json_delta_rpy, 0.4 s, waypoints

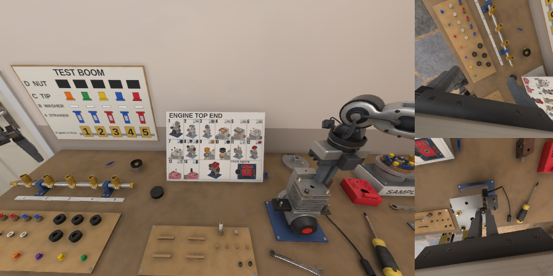R 383 -385 197, 0 0 -100, -9 -100 0, 9. L 410 361 312, 27 11 -96, 66 -75 10, 110. Base. Camera 128 -14 543, 82 -13 -55, -16 -99 0

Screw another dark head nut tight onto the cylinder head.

{"right": {"position": {"x": 0.4, "y": 2.6, "z": 0.0}, "rotation": {"roll": 0.0, "pitch": 0.0, "yaw": -20.8}, "grip": 0.00}, "left": {"position": {"x": 0.1, "y": 0.0, "z": 0.0}}, "base": {"forward": -0.2, "left": 0.0, "turn_left": 0.0}}
